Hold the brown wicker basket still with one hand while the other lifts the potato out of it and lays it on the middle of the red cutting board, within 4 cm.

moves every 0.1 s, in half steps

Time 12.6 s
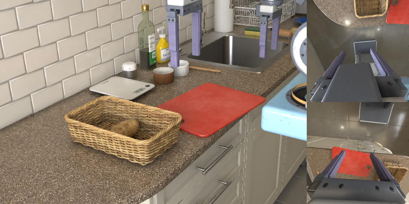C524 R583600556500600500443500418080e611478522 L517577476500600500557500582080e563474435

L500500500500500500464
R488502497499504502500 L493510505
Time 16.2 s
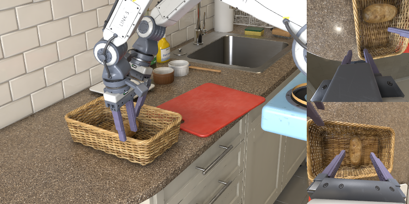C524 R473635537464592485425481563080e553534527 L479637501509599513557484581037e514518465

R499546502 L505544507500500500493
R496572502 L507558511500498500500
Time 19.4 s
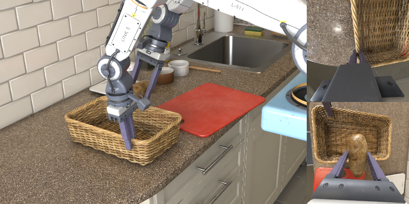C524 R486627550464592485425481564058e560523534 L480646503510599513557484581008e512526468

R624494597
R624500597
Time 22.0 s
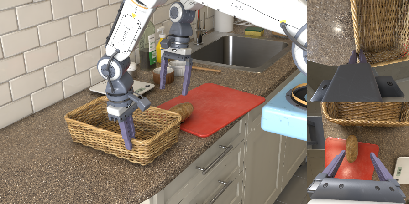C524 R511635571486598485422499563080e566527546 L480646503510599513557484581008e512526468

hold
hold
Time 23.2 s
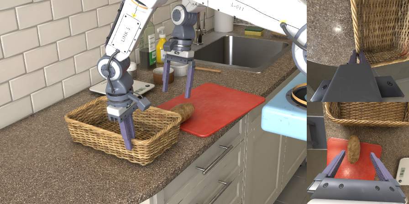C524 R514637568486598485422499563080e566525546 L480646503510599513557484581008e512526468

R523578484
R511588488
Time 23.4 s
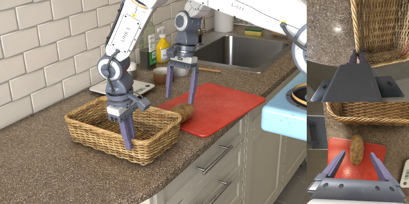C524 R516643566487598485422499563080e566527546 L480646503510599513557484581008e512526468

R502582492
R497572494
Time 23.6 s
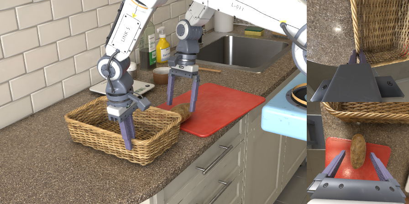C524 R517649566487598485422499563080e564532547 L480646503510599513557484581008e512526468

R496558495500500500500
R496544495
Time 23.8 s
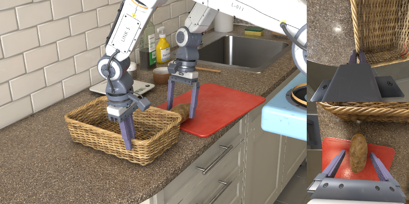C524 R516654565487598485422499563080e563536547 L480646503510599513557484581008e512526468

R498528496
hold
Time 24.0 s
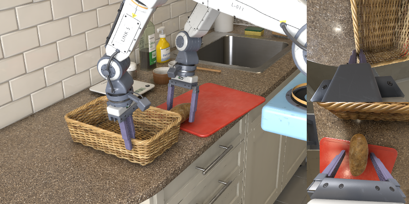C524 R516657565487598485422500563080e563538547 L480646503510599513557484581008e512526468

hold
R498502499
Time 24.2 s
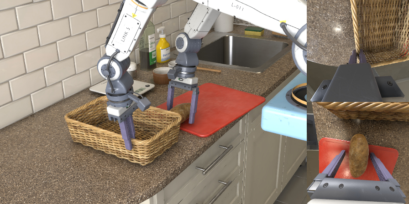C524 R516658565487598485422499563080e563539547 L480646503510599513557484581008e512526468

hold
hold
R500500500500500500460
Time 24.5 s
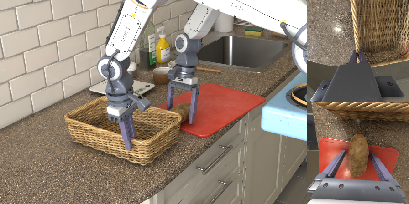C524 R516658565487598485422499563080e562539547 L480646503510599513557484581008e512526468

R501500498500500500460
R500500500500500500460
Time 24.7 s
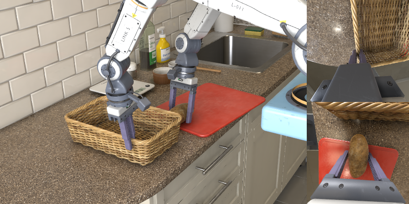C524 R516658565487598485422499563056e562539547 L480646503510599513557484581008e512526468

R501500498500500500490
R500496500500500500490
R500474500500500500490
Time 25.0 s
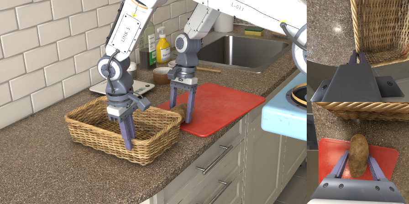C524 R516658565487598485422499563056e562539547 L480646503510599513557484581008e512526468

R502448504
R516418521
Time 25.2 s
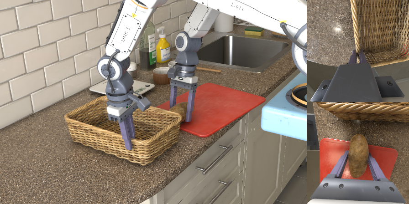C524 R516656565487598485422499563056e563537547 L480646503510599513557484581008e512526468

R536406542
R563424571
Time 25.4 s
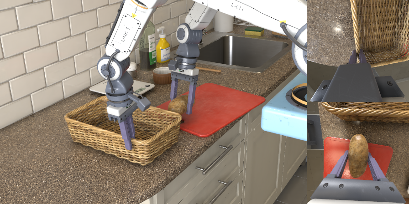C524 R518649567487598485422499563056e565531547 L480646503510599513557484581008e512526468

R585454593
R599486608
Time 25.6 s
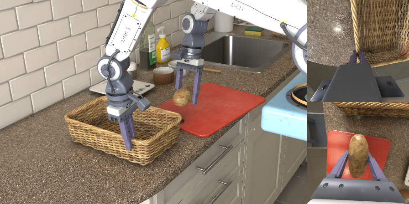C524 R523644573487598485422499563056e569527551 L480646503510599513557484581008e512526468

R602510612
R591536599
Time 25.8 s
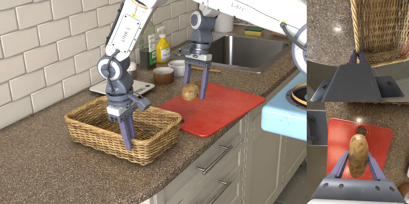C524 R531644582487598484422499563056e574528556 L480646503510599513557484581008e512526468

R576556581
R550562554
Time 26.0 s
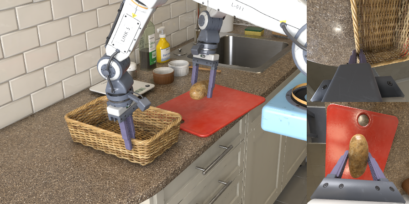C524 R537648589487598484422499563056e577531561 L480646503510599513557484581008e512526468

R530558531
R513540514
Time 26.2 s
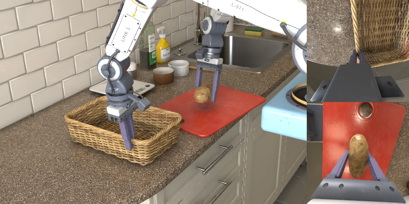C524 R540653592487598484422500563056e579536563 L480646503510599513557484581008e512526468

R506522506
hold
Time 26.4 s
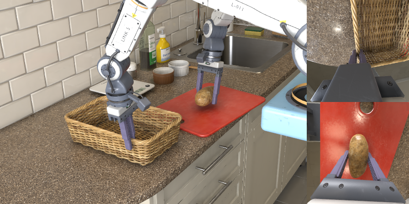C524 R541655593487598485422499563056e579538564 L480646503510599513557484581008e512526468

hold
hold
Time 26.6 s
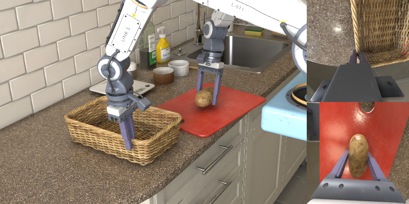C524 R541656593487598485422499563056e579538564 L480646503510599513557484581008e512526468

hold
R500500500
R500506500
R500510500
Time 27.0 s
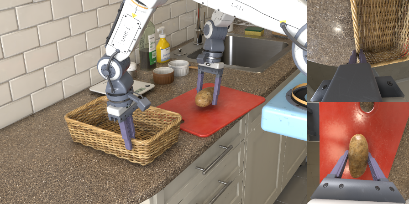C524 R541656593487598485422499563056e579538564 L480646503510599513556484581008e512526468

R500514500
R500514500
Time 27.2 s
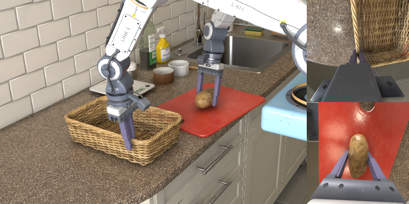C524 R541657593487598485422499563056e579539564 L480646503510599513556484581008e512526468

R500514500
R500514500
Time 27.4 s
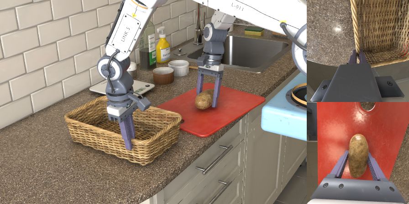C524 R541658593487598485422499563056e579540564 L480646503509599513557484581008e512526468

R500498500
hold
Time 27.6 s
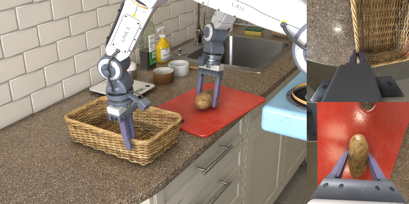C524 R541658593487598484422499563056e579541565 L480646503509599513556484581008e512526468

hold
hold
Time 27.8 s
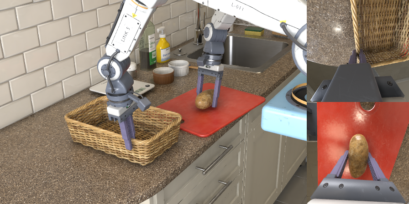C524 R541658593487598485422499563056e579540564 L480646503509599513557484581008e512526468

hold
hold
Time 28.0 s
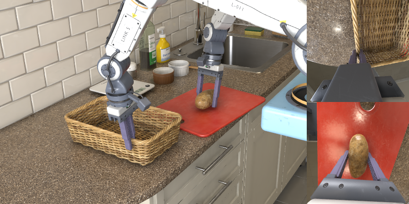C524 R541658593487598485422499563056e579540564 L480646503510599513557484581008e512526468

R501500498500500500524 L500500500500500500540
L500500500500500500540
